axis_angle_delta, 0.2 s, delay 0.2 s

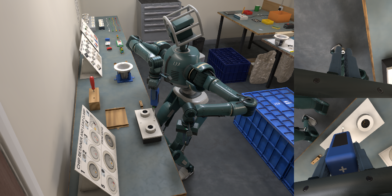R 345 155 247, 0 0 -100, 76 65 1, 42. L 318 420 92, -1 0 -100, 65 -76 -1, 8. Base. Camera 950 1037 971, -44 -70 -57, -85 53 0

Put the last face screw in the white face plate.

right position: -0.1 0.2 -1.4; rotation: 0.43 -0.27 -0.86 0.1; gripper: 3.2
left position: 0.0 0.0 0.0; gripper: 0.5
